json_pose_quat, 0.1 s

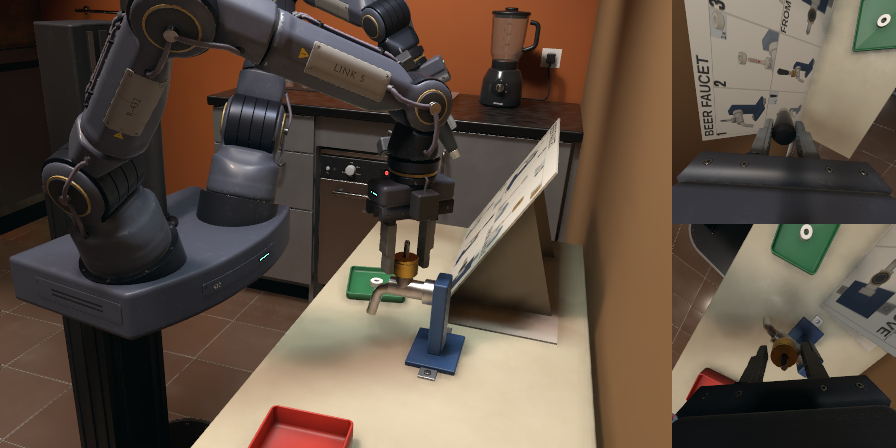R 493 -57 136, 0 0 -100, 62 79 0, 46. L 417 302 253, 50 15 -85, -82 -23 -52, 30. Base. Camera 753 -802 491, -42 83 -36, 89 46 3
{"right": {"position": [0.493, -0.057, 0.136], "rotation": [0.002, -0.327, -0.945, -0.002], "gripper": 0.046}, "left": {"position": [0.417, 0.302, 0.253], "rotation": [0.218, -0.769, 0.579, -0.162], "gripper": 0.030}, "base": [0.000, 0.000, 0.000]}

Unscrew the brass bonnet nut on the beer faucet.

{"right": {"rotation": [0.002, -0.326, -0.945, -0.002], "gripper": 0.025}, "left": {"gripper": 0.022}}
